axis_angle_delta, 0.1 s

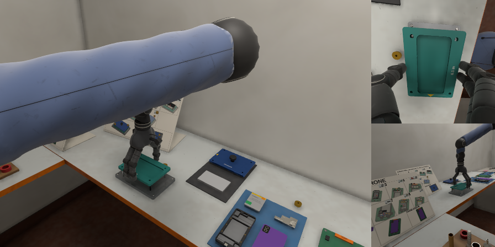R 743 -120 70, -2 0 -100, -100 10 2, 122, tips 0 -75 177, 15 70 178, -15 70 178. Base. Camera 119 -641 695, 78 42 -47, 49 -87 4

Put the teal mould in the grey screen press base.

position: 0.0 0.0 -0.1; rotation: 0.70 -0.15 0.70 0.1; gripper: 10.7; thumb: 0.0 2.3 0.2; index: 0.0 -1.6 0.1; middle: 0.0 -1.6 0.1
